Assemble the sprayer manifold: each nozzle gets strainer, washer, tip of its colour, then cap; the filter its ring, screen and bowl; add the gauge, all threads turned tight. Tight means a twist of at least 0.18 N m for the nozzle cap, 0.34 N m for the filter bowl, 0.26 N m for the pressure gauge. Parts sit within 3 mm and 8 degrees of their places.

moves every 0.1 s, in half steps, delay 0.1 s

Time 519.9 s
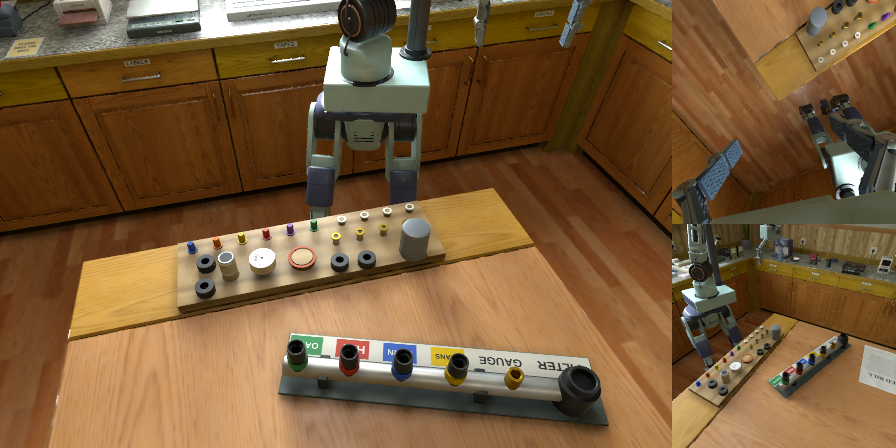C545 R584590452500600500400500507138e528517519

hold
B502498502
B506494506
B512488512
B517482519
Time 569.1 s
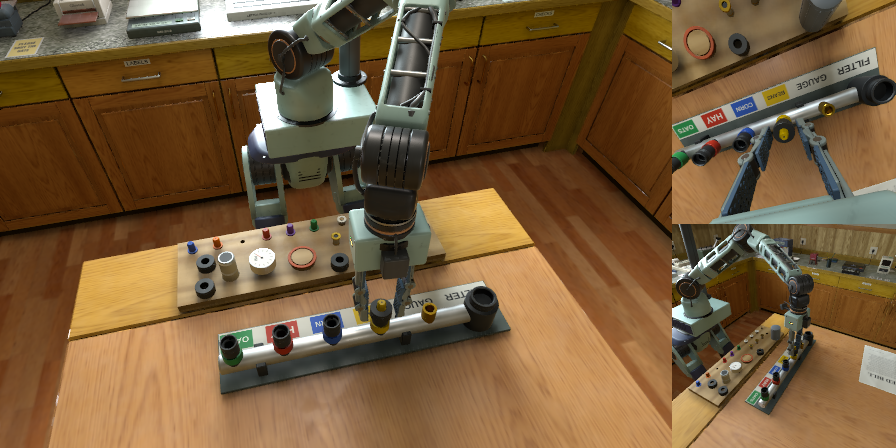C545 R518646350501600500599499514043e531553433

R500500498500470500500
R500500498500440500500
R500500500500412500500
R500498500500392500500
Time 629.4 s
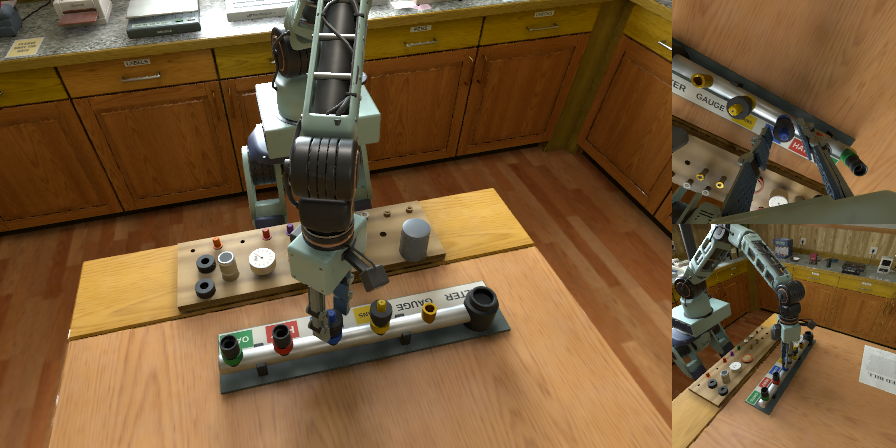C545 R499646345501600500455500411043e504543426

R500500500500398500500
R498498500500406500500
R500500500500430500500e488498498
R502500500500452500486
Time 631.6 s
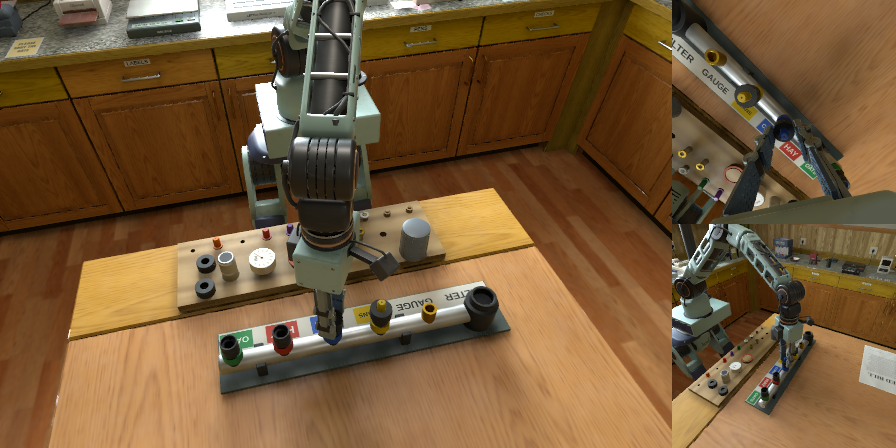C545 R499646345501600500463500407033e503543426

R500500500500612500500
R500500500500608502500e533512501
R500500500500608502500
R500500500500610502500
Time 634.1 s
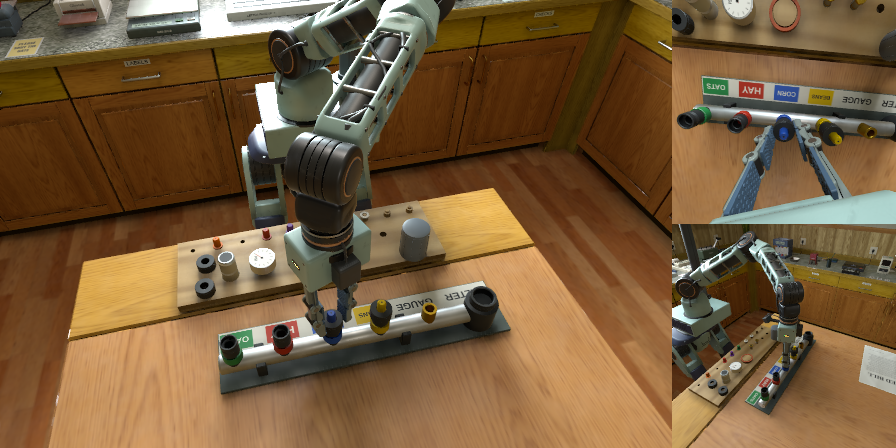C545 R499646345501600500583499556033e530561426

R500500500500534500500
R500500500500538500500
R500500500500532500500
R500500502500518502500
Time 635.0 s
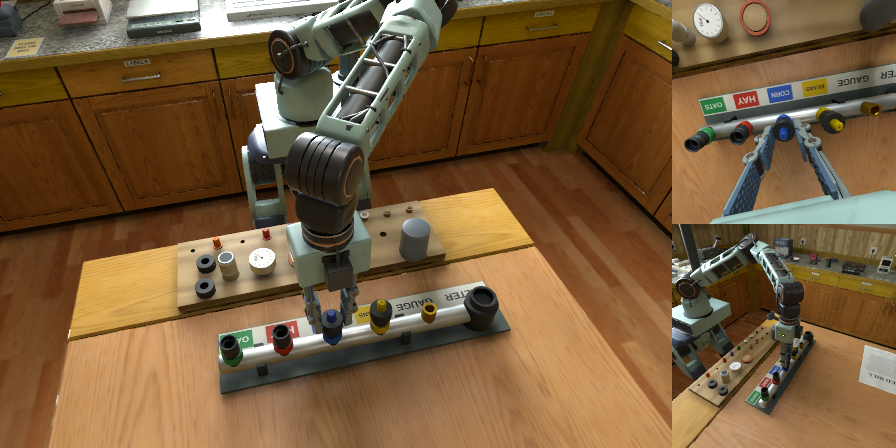C545 R499646345501600500595499531033e531562425

R500500500500502500500
R500500500502508500500
R500500502502516500500
R500500502500518500500
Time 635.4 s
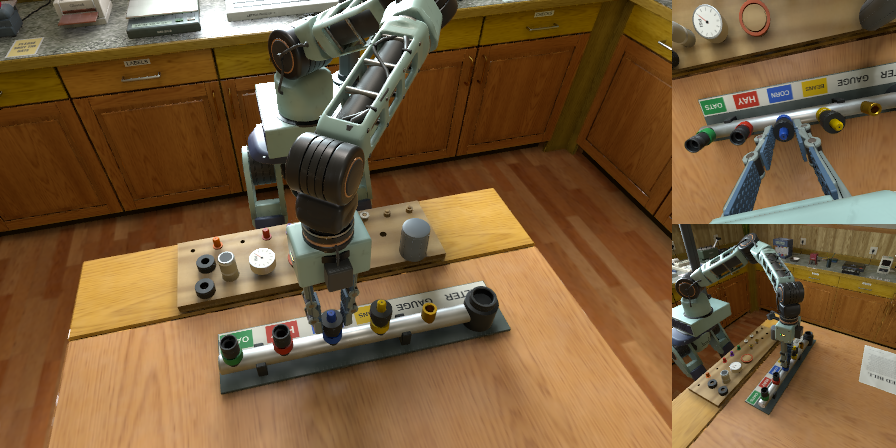C545 R499646345501600500595499530033e531563425

R500500500500516500500
R500500500500512500500
hold
hold
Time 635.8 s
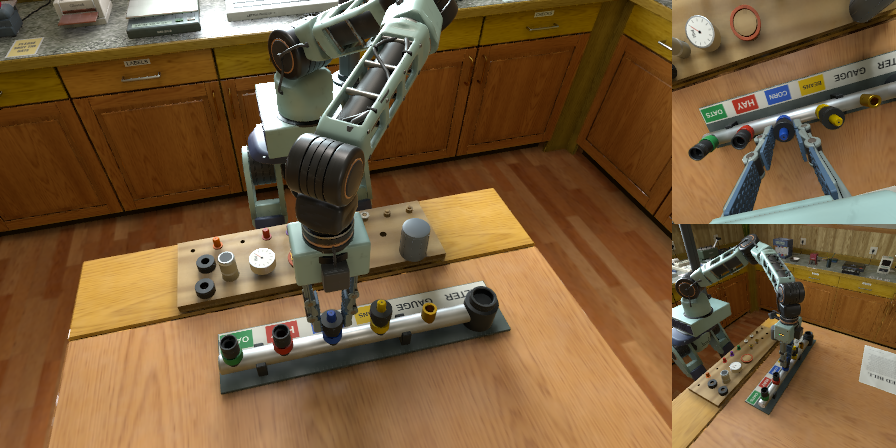C545 R499646345501600501598499521033e531563425

R500500500500504500510
hold
hold
hold
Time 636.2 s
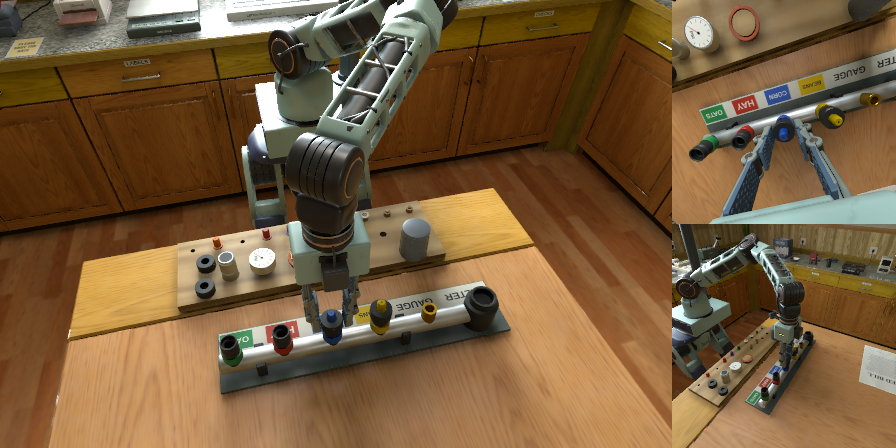C545 R499646345501600500598499520041e531563425

hold
hold
R500480500
R500462500500498500500
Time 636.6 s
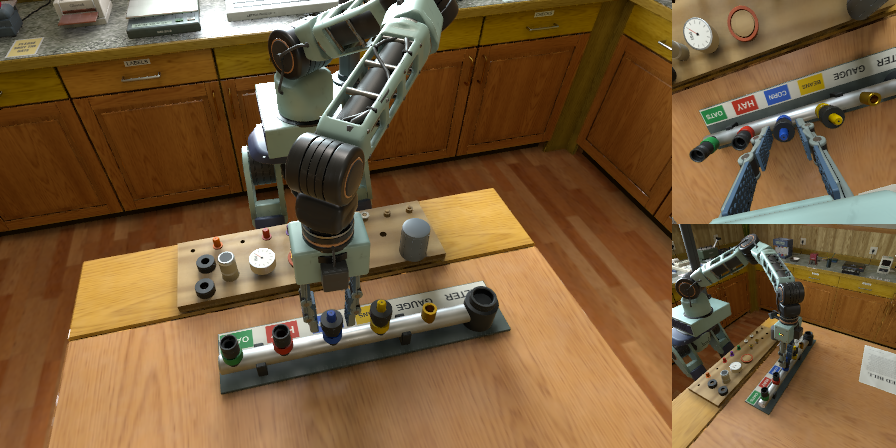C545 R499646345501600500598499519043e531563425

R500454502500486500500
R501460504500470500487
R504470516500442500500
R509480533500414500500e497460533
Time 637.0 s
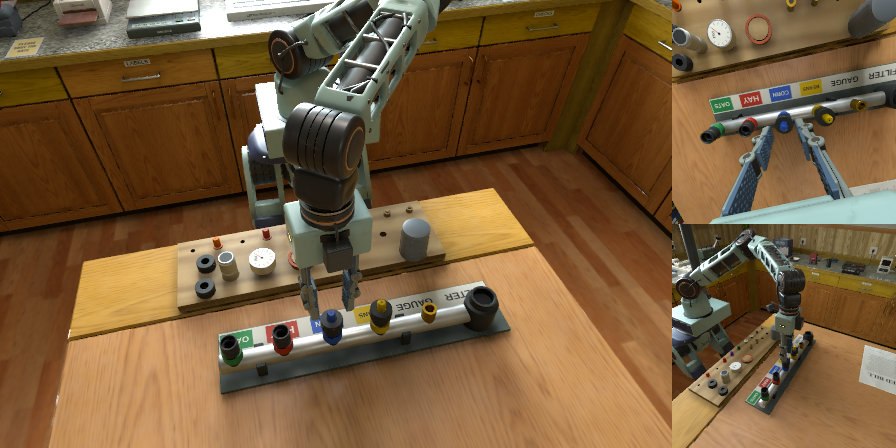C545 R499636346500600500593500536035e530559427

R513486559500400500500e502448554
R519490582502396500500e499432575
R523492600502402500500e494424592
R527494611500406500500e483422604
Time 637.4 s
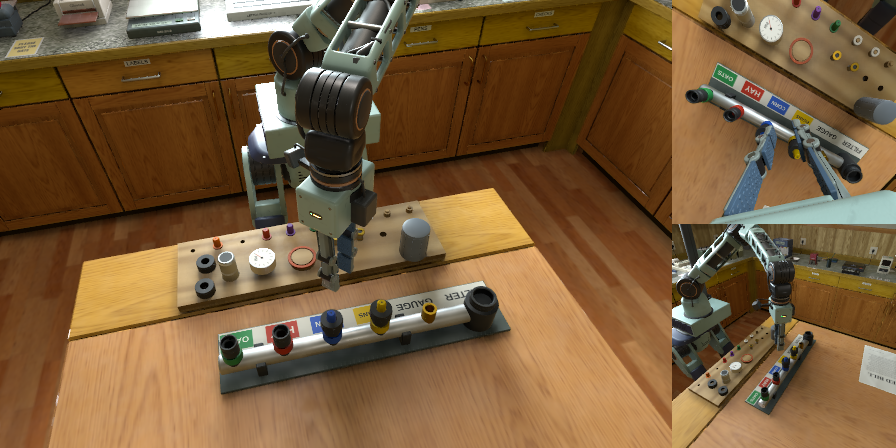C545 R502634361501600500544500590030e529547439

R525498613500406500500
R522504608502402502500
R521512596502396502500
R521518586502394502500
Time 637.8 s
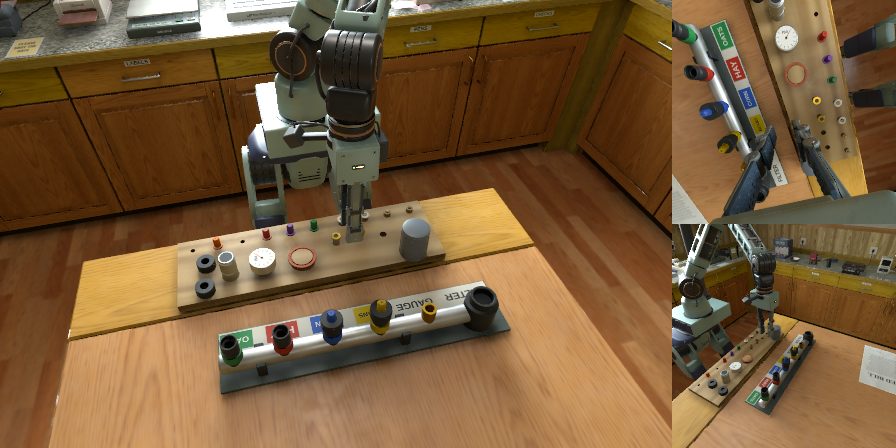C545 R507634385501600499472501596030e521530462

R517526572502394502500
R514536563502392500500
R511544549502392500500e469490507
R508550539502394500500
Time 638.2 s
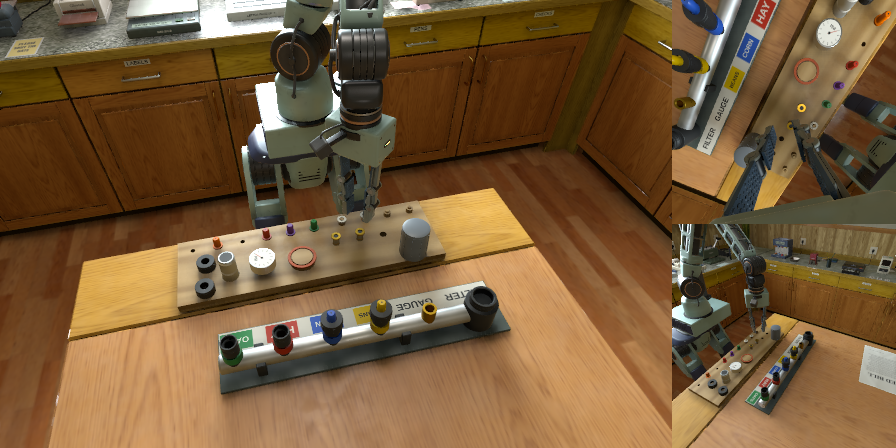C545 R511641400501600500410501545030e506521472

R508552525502406500500
R504550516502416500500
R501540506500438500500
R500526502500462500500
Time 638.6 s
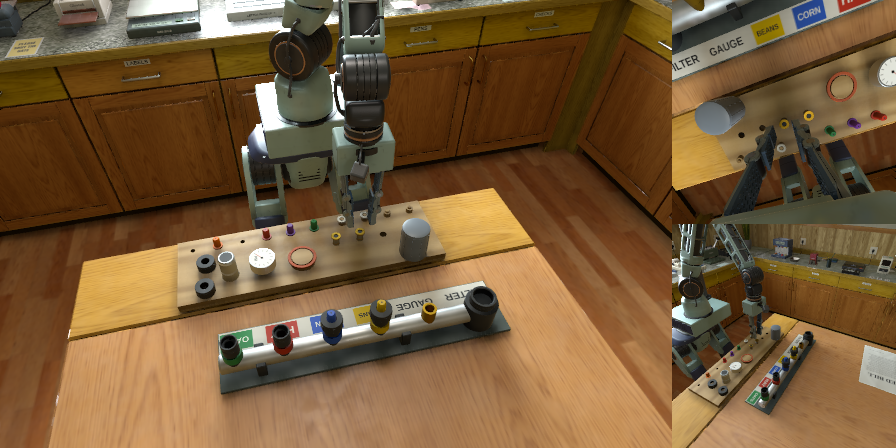C545 R512652405500600500402501478030e505522469

R500510502500482500500
R500502500
hold
hold
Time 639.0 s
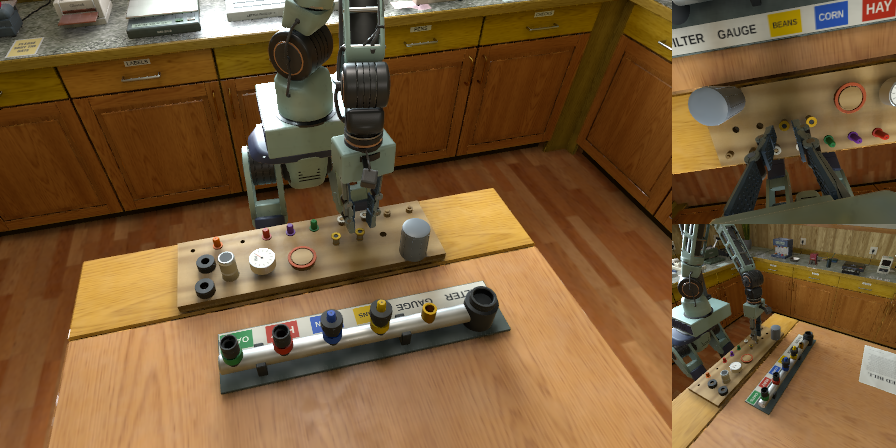C545 R512655406500600500406500466030e506522467

hold
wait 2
R500510500
R498520500
R498522500
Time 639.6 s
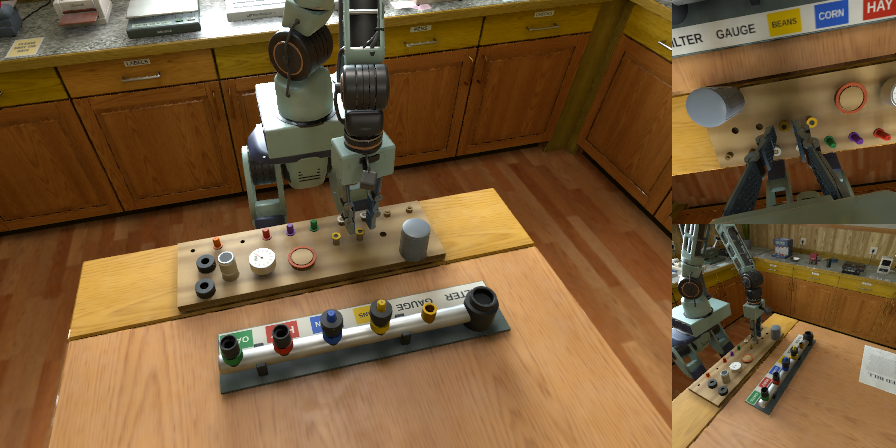C545 R512656405500600500406500467030e507523466

R500518500
hold
R500502500
hold
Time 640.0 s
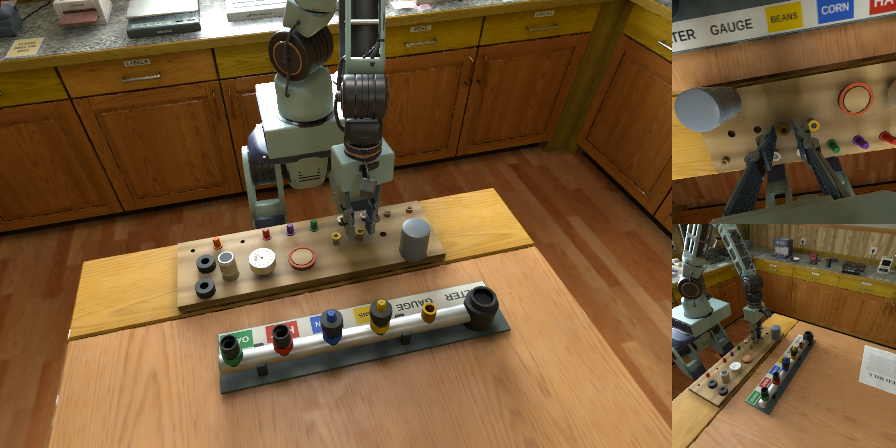C545 R512659405500600500406500467030e509524464

R500500500500500500484
hold
hold
hold
hold
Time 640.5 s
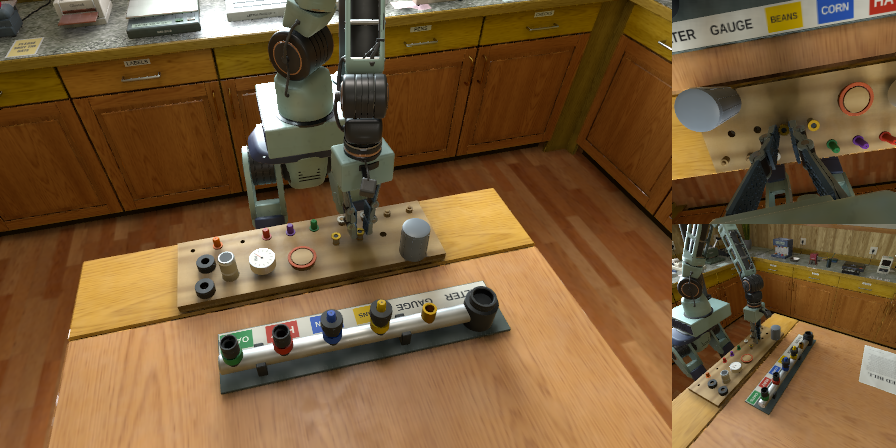C545 R512659405500600500406500467019e509524464

hold
R500500500500500500493
R500500500500500500504
hold
hold
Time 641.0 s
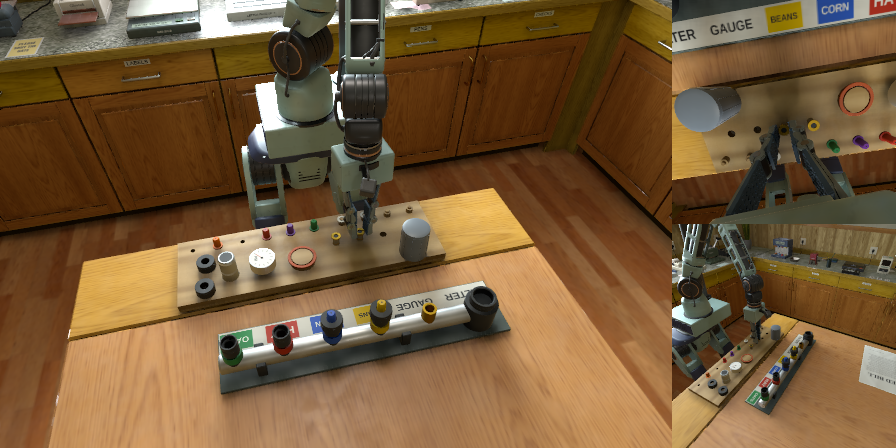C545 R512659405500600500406500467018e509524464

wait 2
R500482500
R500462500
R497440496500504500500
R492424485500510500500
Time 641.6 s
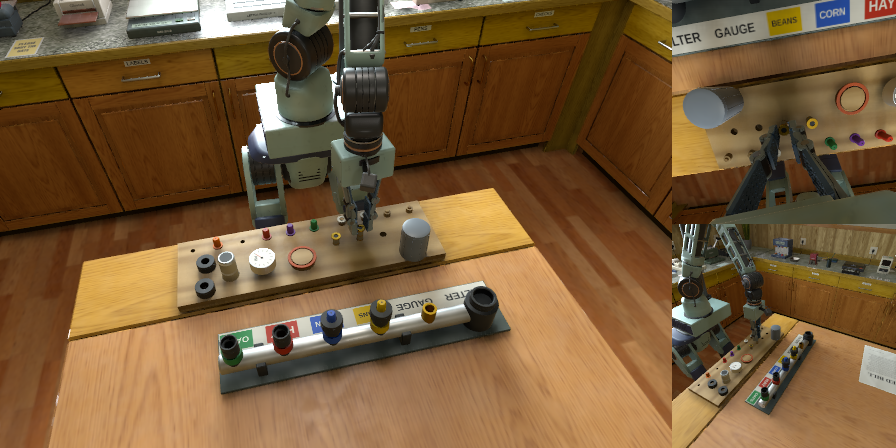C545 R512655405501600500406500467018e506522466

R482416464500514500500e471488521
R471418442502516500500e492498501
R460436421502516502500
R451456406500516502500
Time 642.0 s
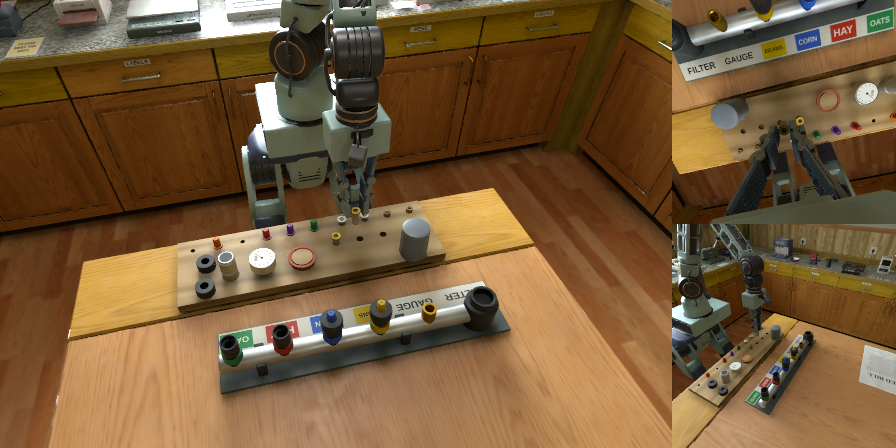C545 R508638398501600500403501475018e500520471

R448478399500514500500
R446490395498512500500
R446498395498510500500
R448502397498510500500
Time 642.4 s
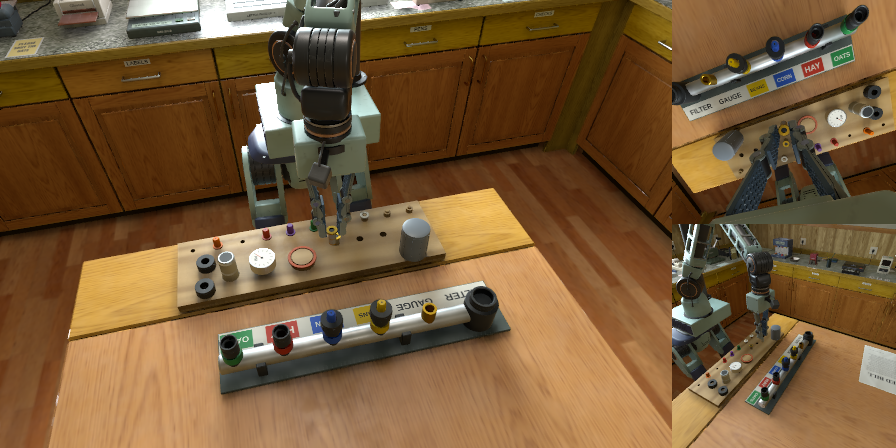C545 R497631377501600501401501486018e508526456

R448504397498510500500
R448506399498510500500e496560410
R452508408498510500500e490558419
R462512425498510500500e482550434
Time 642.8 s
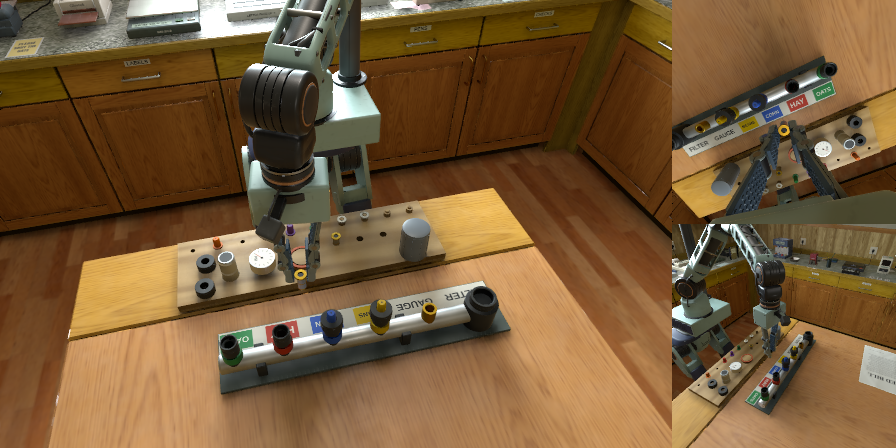C545 R486631354501600501400501494018e509539434

R472514448496510501500e485538454
R485516468496510501500
R494508487498506500500
hold
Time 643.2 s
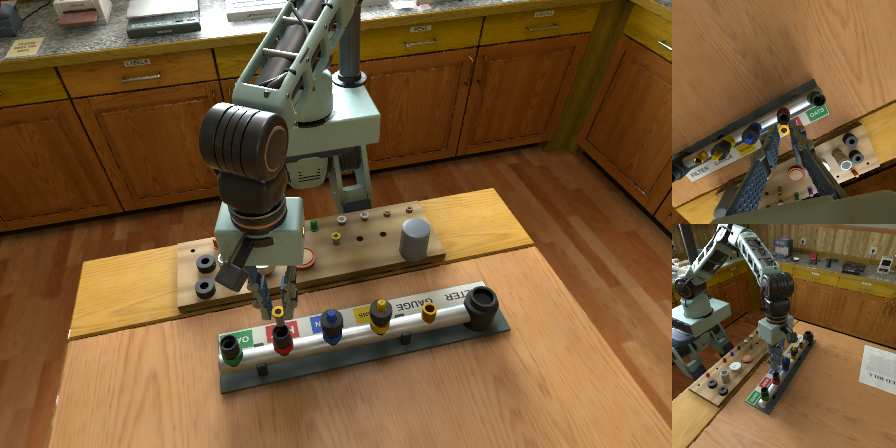C545 R480634341500600500400500501018e506548423

hold
hold
hold
hold
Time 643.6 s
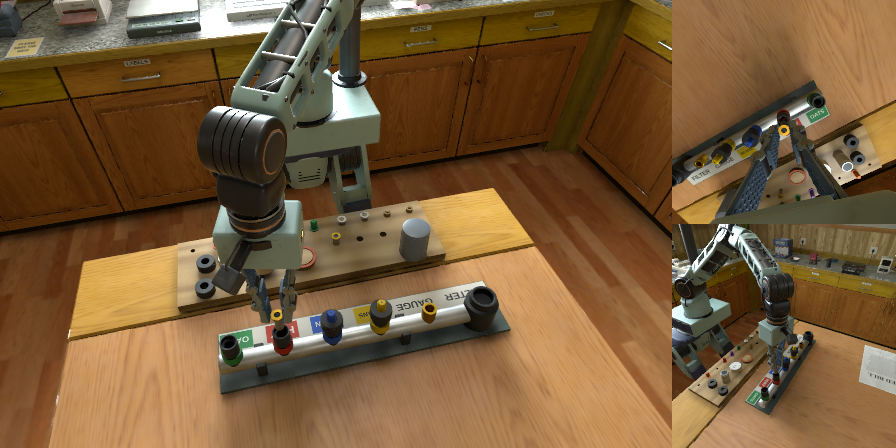C545 R480635341501600500400501502018e506548422

hold
R500512500
R500522500
R500528500
R500526500
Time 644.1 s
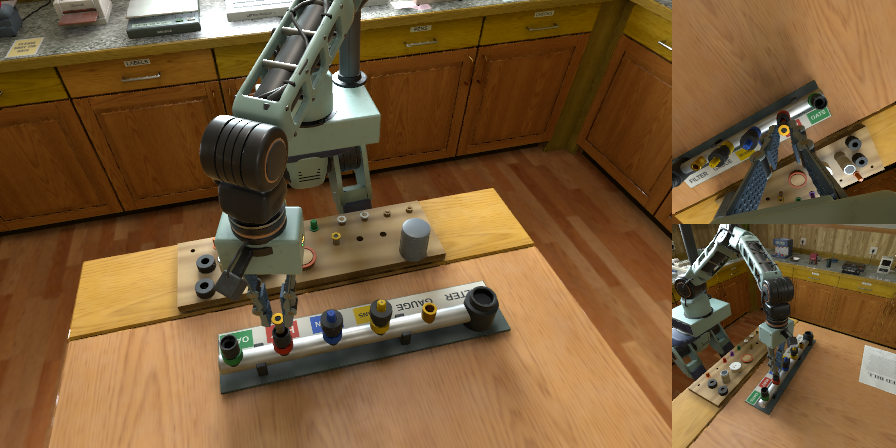C545 R480638341501600500400501502018e506549422

R500522500
R502518500
R502516500
R500514500
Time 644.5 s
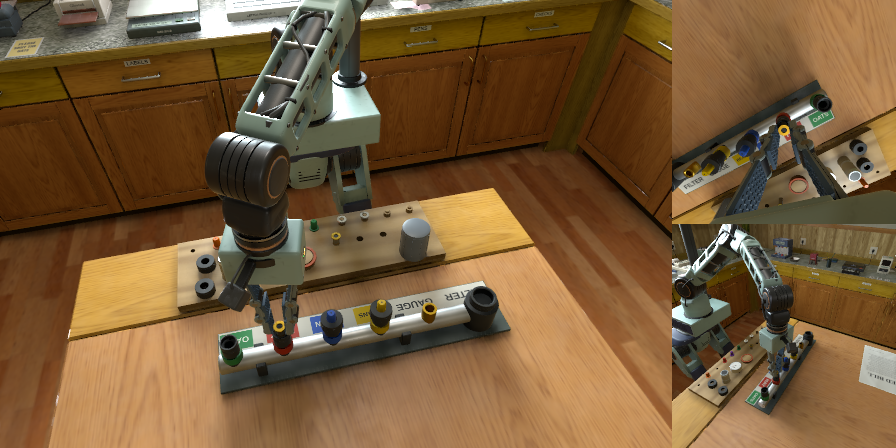C545 R480642341501600500400501502018e506550421

R500508500
hold
R500500500
hold
R500500500500500500510
R500500500500500500509
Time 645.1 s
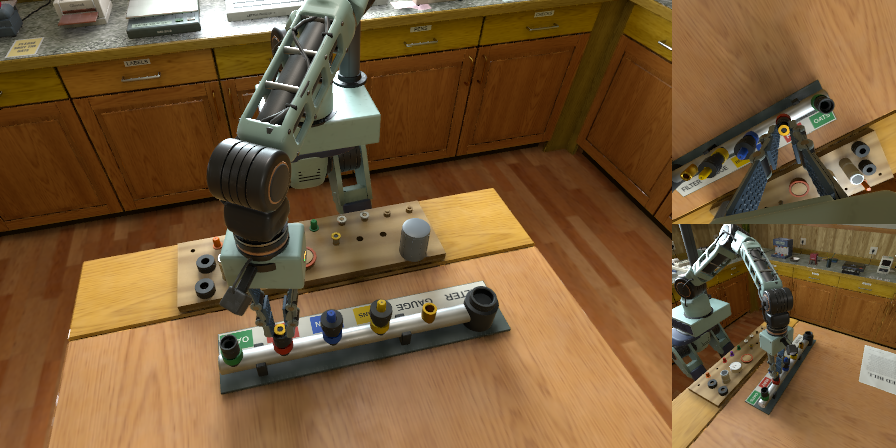C545 R480644341501600500400501502018e507551420

hold
hold
hold
hold
R503486510500496500500
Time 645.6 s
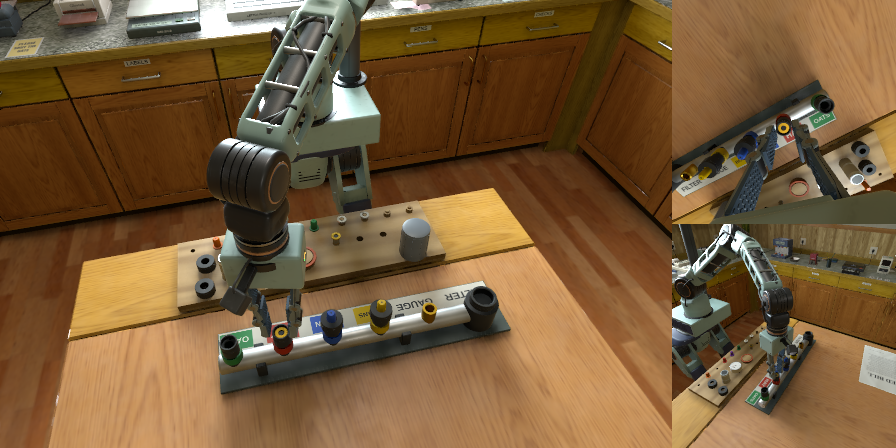C545 R480644341501600500400501502028e507551420

R510472523500490500503
R524472551500486500500
R536484579500486500500
R548490600500488500500e525436587
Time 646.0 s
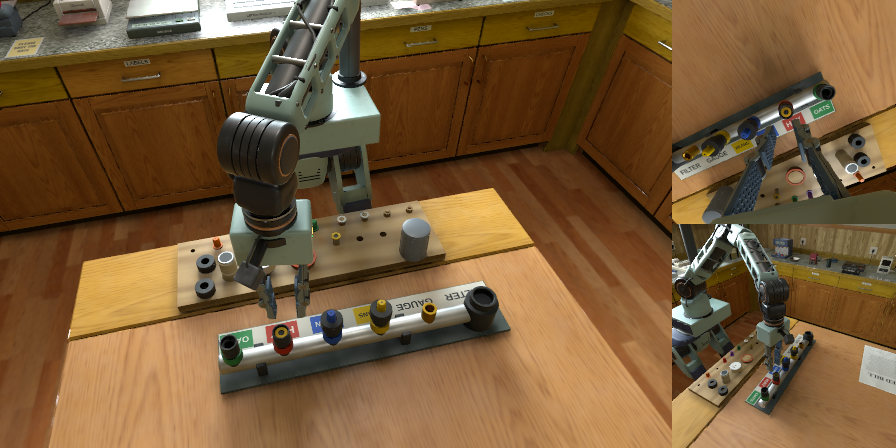C545 R483640349501600500400501494031e508545426

R551492610500488500500
R551496612502488500500
R549498610502488502500
R549500610502486502500
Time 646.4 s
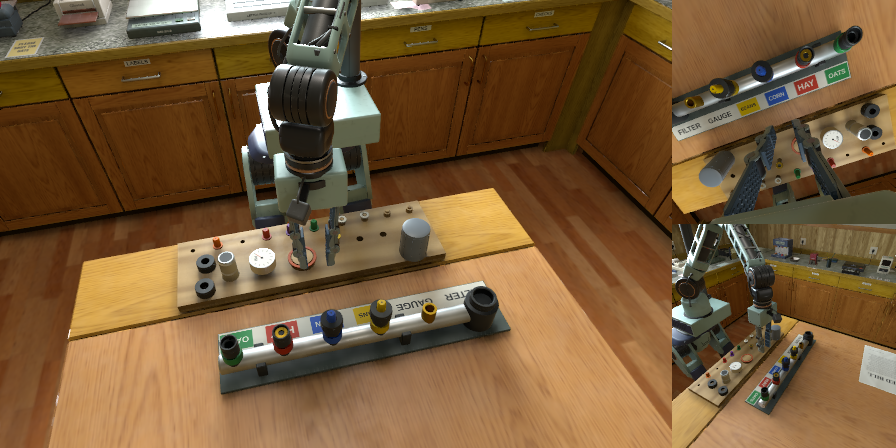C545 R494639373501600499401501485031e510531447

R549500608502486500500
R551504610502486500500
R551508610502486500500
R548522606502486500500
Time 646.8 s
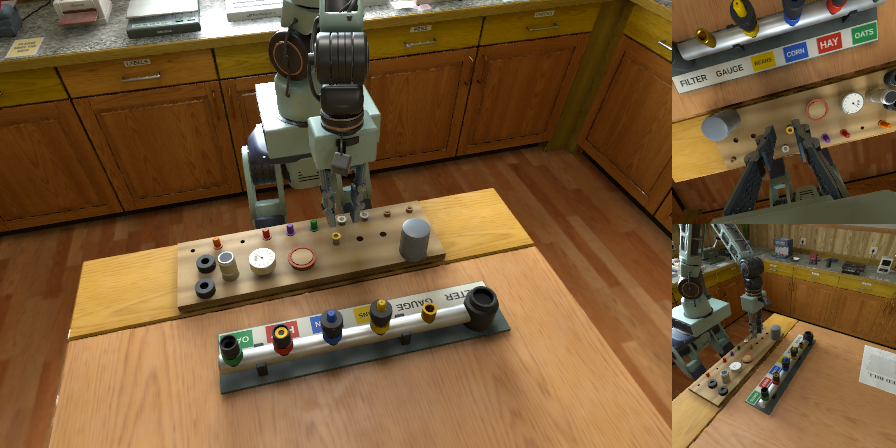C545 R505639397500600499403500474031e502521468

R546538600502484500500
R536556577502482500500
R524564553502484500500
R512556528502488500500
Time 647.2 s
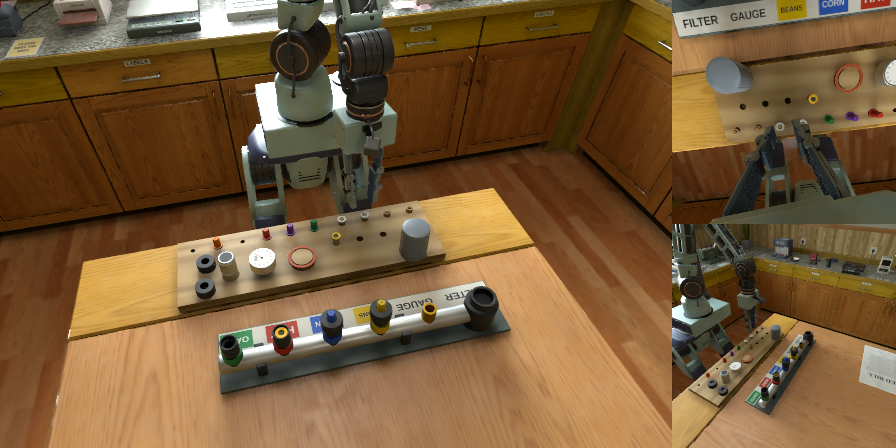C545 R513650417500600499407500462031e492518477

R503538510502492500500e546510485
R500520502
hold
hold
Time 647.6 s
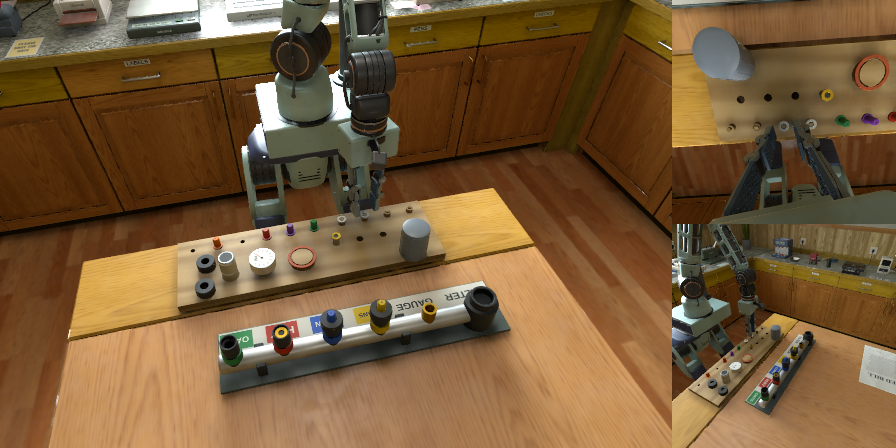C545 R515657419500600500409500458031e501520474

hold
hold
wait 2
R500508500
R500518500
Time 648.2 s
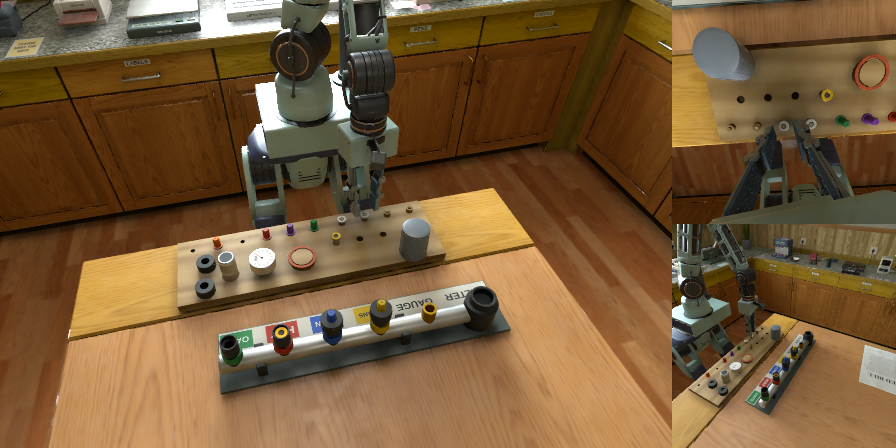C545 R515657419500600500409500458031e501520474

R500520500
R500516500
R500510500
hold
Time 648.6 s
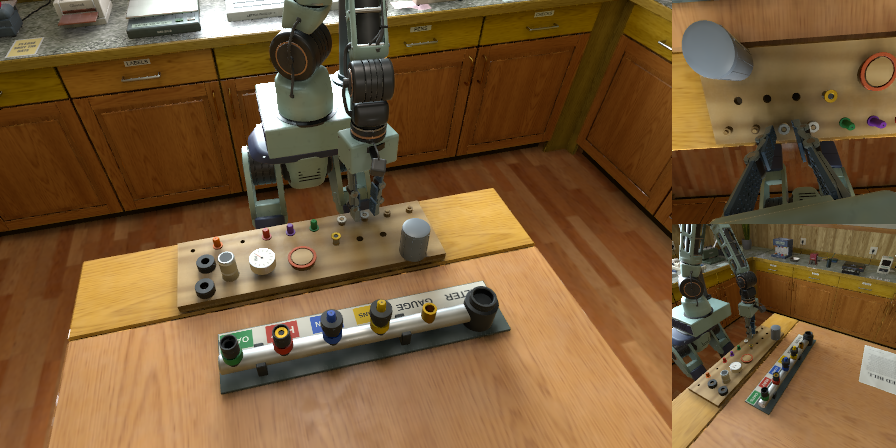C545 R515660419500600500409500458031e505521471

hold
R500498500500498500484
hold
R500500500
